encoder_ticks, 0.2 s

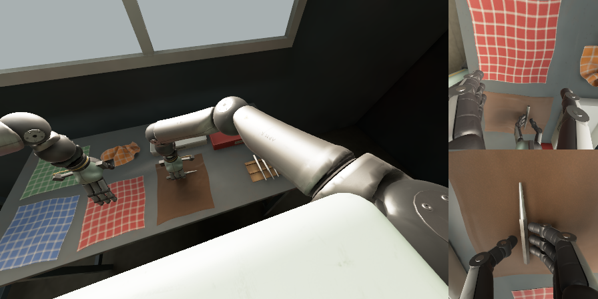R joints 81 -12 -118 56 -63 6 -16, 538 89 850, 2 0 -100, -100 4 -2, 19, tips 0 -19 145, 23 17 146, 0 18 146, -23 18 146. L joints 110 54 -126 106 -67 5 -41, 498 340 986, 1 0 -100, 100 0 1, 126, tips 0 76 145, 23 -74 147, 0 -74 147, -23 -74 147. Torso joints 831. Base. Head -18 54. Camera 126 -20 1548, 56 -18 -81, -31 -95 0
2975,1911,708,2685,1331,2117,1867,19,0,-19,145,23,17,146,0,18,146,-23,18,146,3294,2666,610,3256,1282,2102,1587,126,0,76,145,23,-74,147,0,-74,147,-23,-74,147,831,0,0,2048,1842,2661

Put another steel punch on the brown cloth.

3006,1938,734,2737,1307,2116,1886,19,0,-20,145,23,17,146,0,18,146,-23,18,146,3294,2665,611,3257,1282,2102,1587,126,0,76,145,23,-74,147,0,-74,147,-23,-74,147,831,0,0,2048,1842,2661
